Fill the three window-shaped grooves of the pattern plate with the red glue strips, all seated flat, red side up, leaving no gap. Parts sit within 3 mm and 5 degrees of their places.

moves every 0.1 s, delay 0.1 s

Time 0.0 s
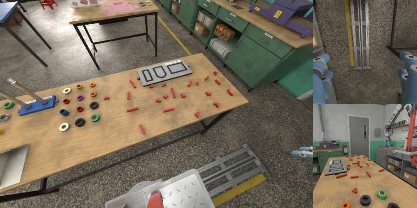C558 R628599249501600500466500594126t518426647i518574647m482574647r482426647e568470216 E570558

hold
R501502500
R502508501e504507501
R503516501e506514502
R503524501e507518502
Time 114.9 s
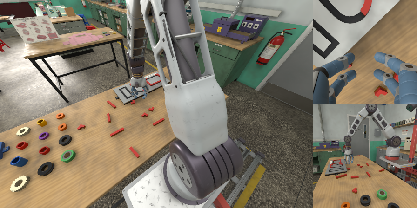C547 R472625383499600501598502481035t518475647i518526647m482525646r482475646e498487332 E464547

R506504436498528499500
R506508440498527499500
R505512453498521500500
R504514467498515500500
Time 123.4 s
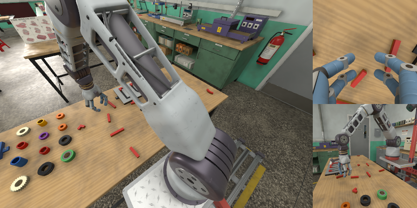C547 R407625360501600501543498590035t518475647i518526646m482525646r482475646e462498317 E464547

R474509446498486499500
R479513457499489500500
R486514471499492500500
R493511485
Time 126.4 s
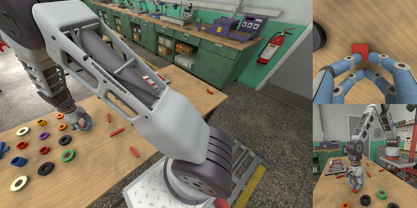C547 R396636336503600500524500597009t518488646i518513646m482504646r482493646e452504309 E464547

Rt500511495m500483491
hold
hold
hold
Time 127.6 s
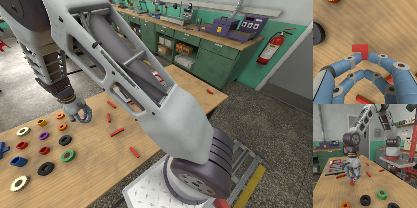C547 R402624346502600499531500595008t518489646i518513646m482504646r482493646e460497312 E464547

R529500554501514501500
R530500555501514500500
R530501555501513500500
R530500555501513500500
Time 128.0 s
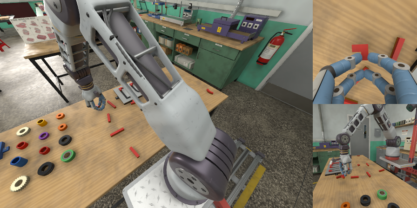C547 R415625370501600500550499587008t518489646i518513646m482504646r482493646e467499324 E464547

R530500555501514501500
R531501555501514501500
R530500555501513500500
R529501555501513500500
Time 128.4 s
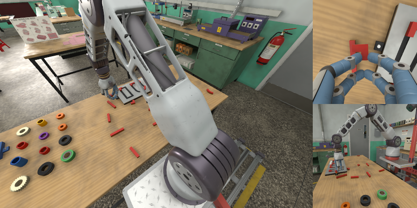C547 R428625394500600500567499575008t518489646i518513646m482504646r482493646e474503336 E464547

R529503555501513501500
R528505552501513501500
R522507540501510500500
R515507527501507500500
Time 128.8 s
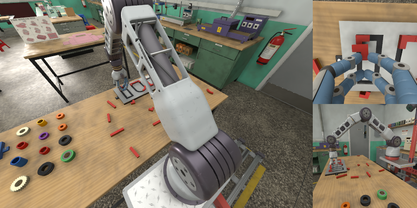C547 R440626415500600501579500561008t518489646i518513646m482504646r482493646e480511348 E464547

R508506514
R503503506
R500501501500500500500
hold
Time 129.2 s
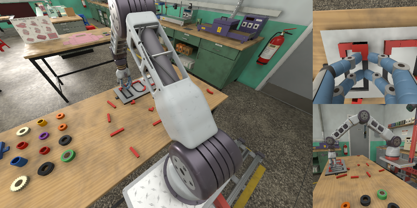C547 R442628419499600501581500559008t518489646i518513646m482504646r482493646e481513350 E464547

hold
R500503499500500502500
R500505499499500504500
R501507500
R501508500
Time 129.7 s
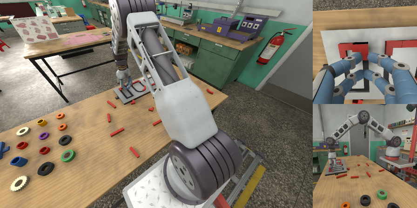C547 R442630419496600500581503559008t518489646i518513646m482504646r482493646e482513351 E464547

R500507500
R500505500
R500503500
R500503500
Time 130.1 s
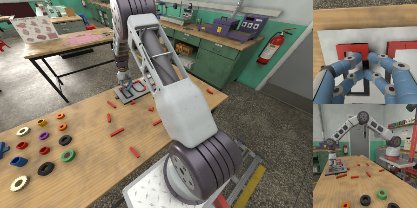C547 R442632419496600500581503559008t518489646i518513646m482504646r482493646e482514351 E464547

R500503500
hold
hold
R500499499
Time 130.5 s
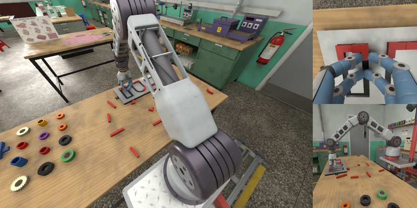C547 R442632419496600501581503559008t518489645i518513646m482504646r482493646e482514352 E464547

R500495499
R500491500
R500488501
R500491500
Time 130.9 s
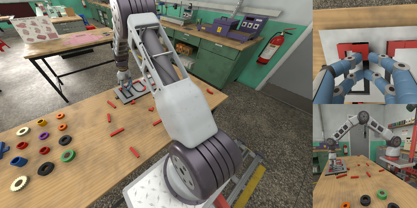C547 R442630419496600500581503559008t518489645i518513646m482504646r482493646e482513351 E464547

hold
hold
hold
R500501500502501497500
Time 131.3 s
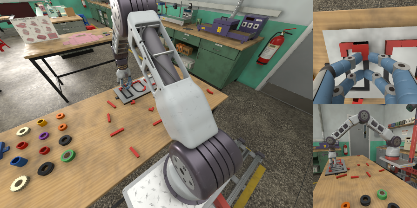C547 R442628418496600500581503559008t518489645i518513646m482504646r482493646e483512350 E464547

R499502499504501495500
R498503499503500496500
R499504500
R500506501
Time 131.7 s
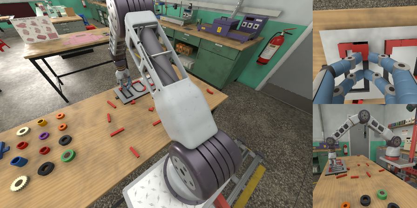C547 R442629418501600504581497558008t518489645i518513646m482504646r482493646e481513349 E464547

R500507500
R500507500
R500505500
R500503500
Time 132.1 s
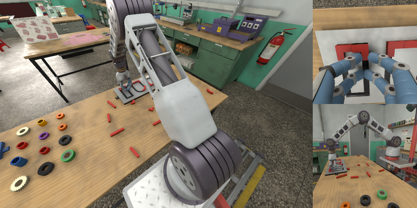C547 R442632419501600504581497558008t518489645i518513646m482504646r482493646e480514350 E464547

R500503500
hold
hold
hold
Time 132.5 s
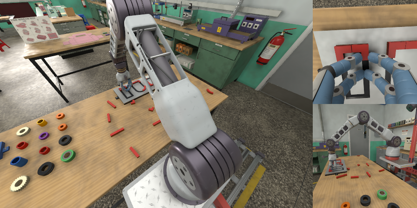C547 R442633419501600504581497558008t518489645i518513646m482504646r482493646e480515350 E464547

Rt500507497i500487495m500487494r500512494
R500501500t500502499i500496498m500496498r500504498
Rt500499500i500501500m500501500r500499500
hold
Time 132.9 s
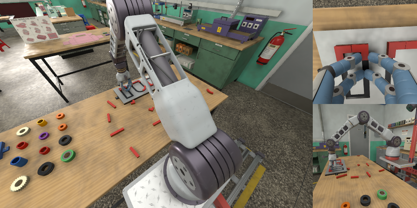C547 R442633419501600504581497558010t518488646i518514646m482505647r482493646e480515350 E464547

Ri500501500r500499500
Rt500499500m500500499r500498501
R501498499t500497500i500503500m500502500r500496501
R502496498t500492500i500507500m500508500r500489501
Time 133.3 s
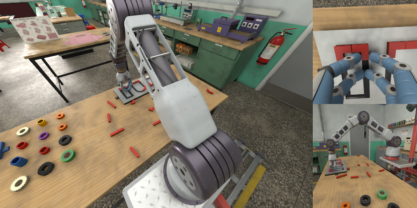C547 R442633418501600504581497558014t518486646i518516646m482507646r482491646e480514350 E464547

R501493498t500489500i500510500m500515500r500485500
R500490499t500489501i500510500m500517500r500486500
R499486499t500494501i500506500
R498484497t500498500i500502500
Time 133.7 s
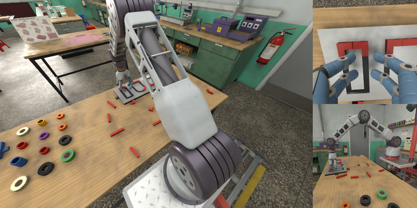C547 R442628418501600504581497558036t518474647i518526646m482523646r482476646e481512349 E464547

R493487488500498500500i500499500
R486492475499495500500
R476498459498492500500
R470500448498490500500
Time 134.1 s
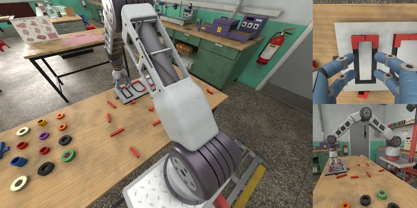C547 R436625407501600503577498564035t518474646i518525646m482525646r482475647e478506343 E464547

R468504444498489500500
R469508447498489500500
R475513457498491500500
R483513470499494501500
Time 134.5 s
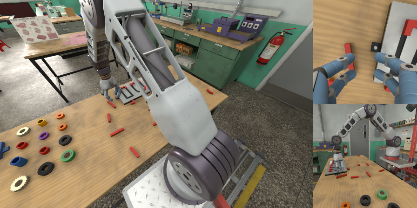C547 R423628385501600501566499575035t518474646i518525646m482525646r482475647e471503333 E464547

R491511485499497501500
R497506495
hold
hold
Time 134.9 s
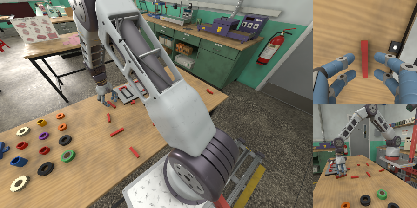C547 R420631381500600500564500577035t518474646i518525646m482525646r482475647e468504332 E464547

hold
R500506500t500502500i500497500m500497500r500503500
R500512500t500504500i500496500m500495500r500505500
R500512500i500496500
R500508500t500504500i500496500m500495500r500505500
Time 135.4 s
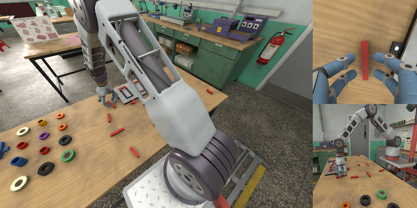C547 R421634381500600500564500577030t518477646i518522646m482522646r482478647e467506333 E464547

R500504500t500504500i500496500m500495500r500505500
R500502500i500496500m500495500r500505500
Rt500504500i500496500m500495500r500505500
Rt500504500i500496500m500495500r500505500
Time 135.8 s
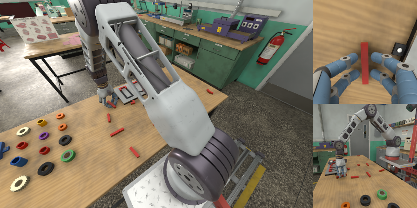C547 R420636381500600500564500577021t518481646i518518646m482517647r482483647e467506334 E464547

Ri500496500m500495500r500505500
Rt500504500i500496500m500495500r500505500
Rt500504501i500496501m500499500r500501500
Ri500496500m500500499
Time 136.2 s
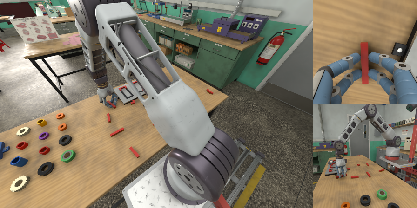C547 R420636381500600500564500577012t518486646i518514646m482513647r482487647e467506333 E464547

Rt500501499i500497499m500495498r500505498
Rt500505497i500491496m500488496r500512496
Rt500509495i500485493m500482493r500518493
Rt500511495i500484493m500482492r500518492
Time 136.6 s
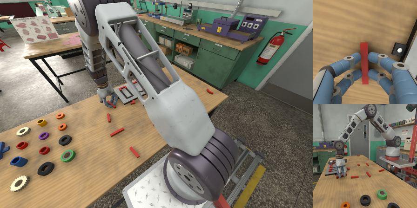C547 R420636381500600500564500577010t518487646i518512646m482512647r482488647e467506333 E464547

Ri500485493r500518492
hold
R500499500
R500493500
R500486500
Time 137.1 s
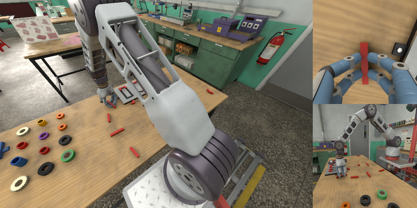C547 R421635381500600500564500577008t518488646i518512646m482512646r482488647e467506333 E464547

R501478500
R502474502500499500500
R508479510500495500500
R516488521500490500500
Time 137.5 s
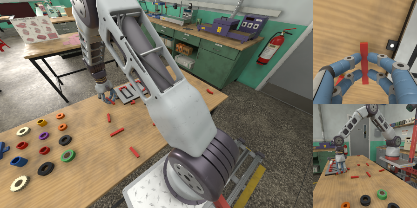C547 R422626383500600500562500579008t518488646i518512646m482512646r482488647e471501331 E464547

R527496532500485500500
R534499540500480500500
R538500545500478500500
R539500546500478500500
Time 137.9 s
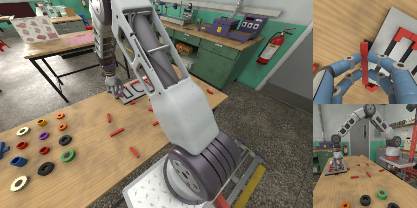C547 R436624399500600500538500592008t518488646i518512646m482512646r482488647e479503339 E464547

R539500546501478500500
R538500546501477500500
R538500545501477499500
R538500546501478499500
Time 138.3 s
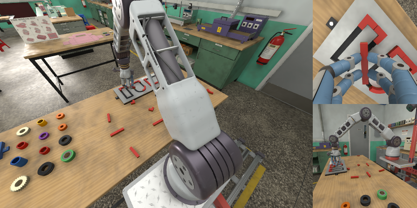C547 R453624419500600501505499600008t518488646i518512646m482512646r482488647e488508349 E464547

R539500546500478500500
R539500546500477500500
R538500546501477500500
R538501546501478499500
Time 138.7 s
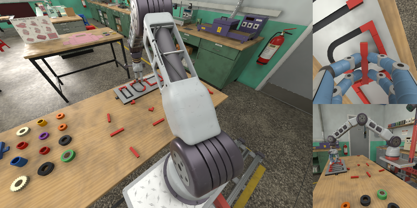C547 R470624439500600501472499596008t518488646i518512646m482512646r482488647e496517360 E464547

R538503545501478499500
R536505542501479500500
R529506533501483500500
R519507523500488500500
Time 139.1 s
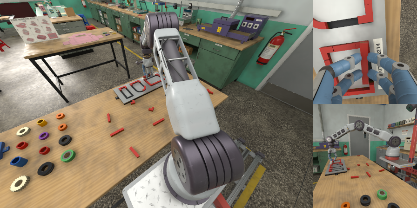C547 R485626456500600502445499584008t518488646i518512646m482512646r482488647e504530369 E464547

R509505512
R503504505
R500501501501500499500
hold
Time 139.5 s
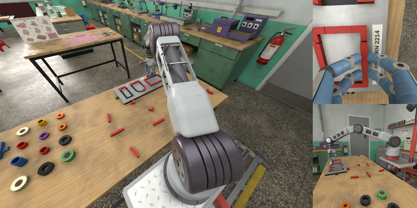C547 R488628459501600502441499581008t518488646i518512646m482512646r482488647e505535371 E464547

hold
hold
R500502500
R500505500499500499500
R500508500
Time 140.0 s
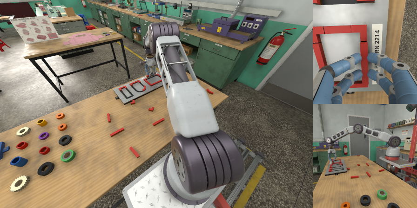C547 R488629459501600502441499581008t518488646i518512646m482512646r482488647e505536371 E464547

R500508500
R501507500
R500505500
R500503501
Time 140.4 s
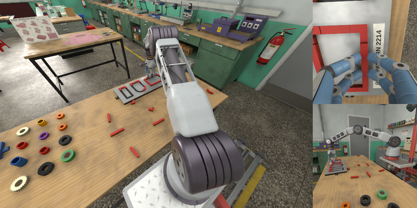C547 R488632459502600501441500581008t518488646i518512646m482512646r482488647e505538372 E464547

R500502501
hold
hold
R500500500
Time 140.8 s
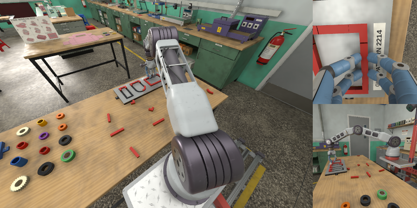C547 R488633460502600501441500581009t518487646i518512646m482513647r482488647e505538372 E464547

Rm500484493
Rt500508497i500489495m500487495r500514494
R500501500t500503499i500496498m500496498r500505498
Rt500499500i500501500m500501500r500499500
hold
R500500500t500499500i500501500r500499500
R500501500t500499500m500501500r500499500
Rt500497500i500503500m500503500r500497500
R500499500t500493500i500508500m500509500r500491500
R500496500t500490500i500514500m500514499r500486499
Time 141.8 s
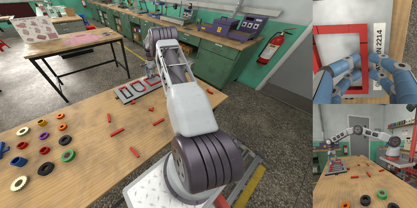C547 R488633460502600501441500581015t518484646i518514646m482515646r482485647e505538372 E464547

R500493500i500511501m500511500r500489500
R500490500i500506500m500505500r500495500
R500486500i500501500
R503484499500499500500r500501500
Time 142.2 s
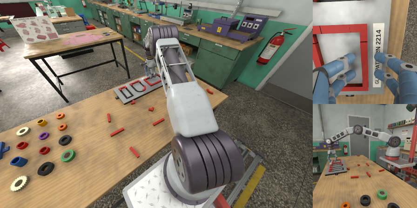C547 R488629460502600501441500581035t518475646i518526646m482526646r482474647e505536371 E464547

R513488495500496500500
R526492491500493500500
R541497487500489500500
R551499483500486500500
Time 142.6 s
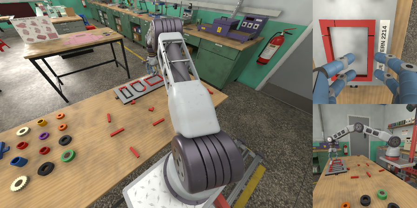C547 R496625457502600502435500576035t518475646i518526646m482526646r482474647e511527368 E464547

R556500481500484500500
R558499480500484500500
R558499480500484500500
R558499481501484500500
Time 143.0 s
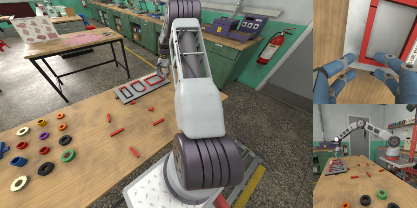C547 R520625449501600503419500558035t518475646i518526646m482526646r482474647e524515364 E464547

R558500481501484500500
R558500481500483500500
R557500480500483500500
R557500481500484500500
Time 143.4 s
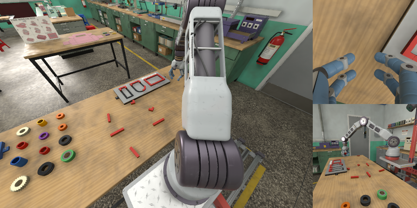C547 R545625440500600504407499536035t518475646i518526646m482526646r482474647e538509359 E464547

R558500481500484499500
R558500481500484499500
R558499480501484500500
R557501481501484500500
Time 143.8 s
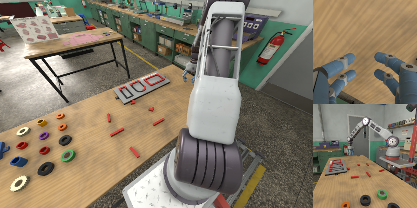C547 R570624432500600504401499513035t518475646i518526646m482526646r482474647e551507354 E464547

R556505481500484499500
R553510482500484499500
R543513486500488500500
R530513491501492500500
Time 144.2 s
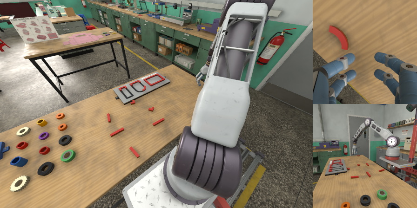C547 R594627424499600505401499490035t518475646i518526646m482526646r482474647e563509352 E464547

R515510495
R505506498500499499500
hold
hold
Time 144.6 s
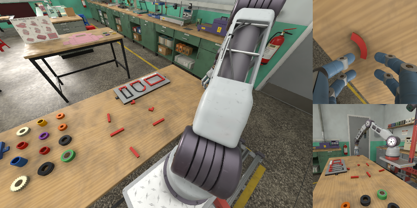C547 R599631422499600505401500485035t518475646i518526646m482526646r482474647e566511352 E464547

hold
R501506499t500503500i500497500m500497500r500503500
R501511498t500504500i500496500m500495500r500505500
R501512499i500496500r500505500
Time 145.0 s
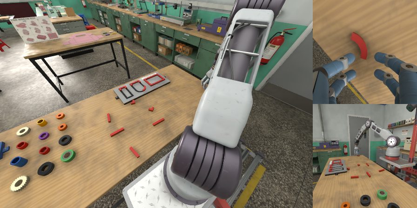C547 R600633422499600505401500485032t518476646i518524646m482525646r482476647e566512352 E464547

R500509500t500504500i500496500m500496500r500505500
R500505500t500504500i500496500m500496500r500505500
Rt500504500i500496500m500496500r500505500
Rt500504500i500496500m500496500r500505500
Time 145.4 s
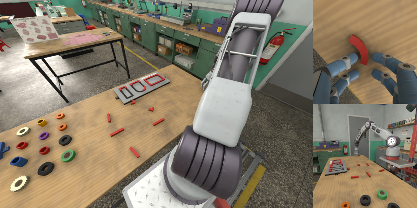C547 R600636421499600505401500485023t518481646i518520646m482519646r482482647e567514353 E464547

Rt500504500i500496500m500496500r500505500
Rt500504500i500496500m500496500r500505500
Rt500504500i500496500m500496500r500505500
Rt500504500i500496500m500496500r500505500
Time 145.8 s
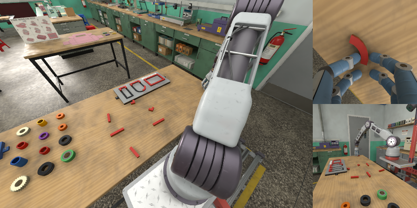C547 R600636421499600505401500485013t518486646i518515646m482515646r482487647e567514353 E464547

Rt500504500i500496500m500496500r500505500
Rt500499500i500501500m500495500r500505500
Ri500501500m500495500r500505500
Rm500495500
